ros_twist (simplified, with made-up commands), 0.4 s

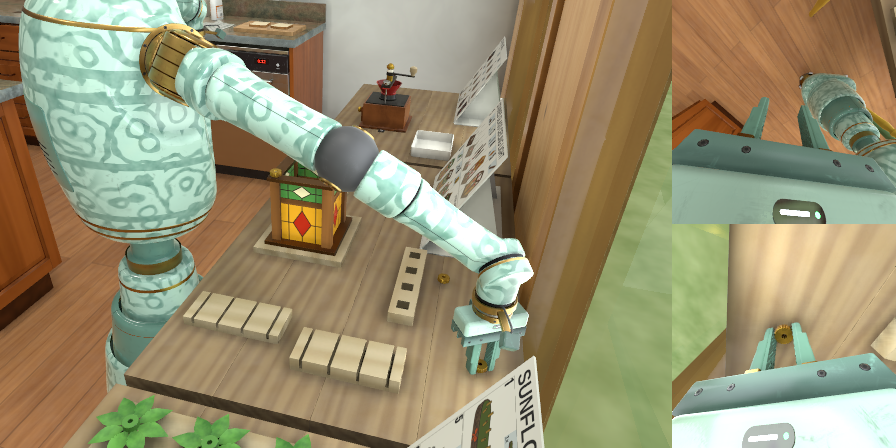R 354 -688 814, 1 -1 -100, -94 34 -2, 23. L 301 406 1042, 2 0 -100, -16 -99 -1, 42. Base. Camera -228 -1060 1468, 50 70 -51, 82 -57 3

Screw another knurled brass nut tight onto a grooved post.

right_twist: {linear: {x: -0.002, y: 0.010, z: 0.045}, angular: {x: 0.00, y: 0.00, z: 0.11}}
right_gripper: {position: 0.000}
left_twist: {linear: {x: 0.000, y: 0.000, z: 0.000}, angular: {x: 0.00, y: 0.00, z: 0.00}}
left_gripper: {position: 0.042}
cmd_vel: {linear: {x: 0.000, y: 0.000}, angular: {z: 0.000}}
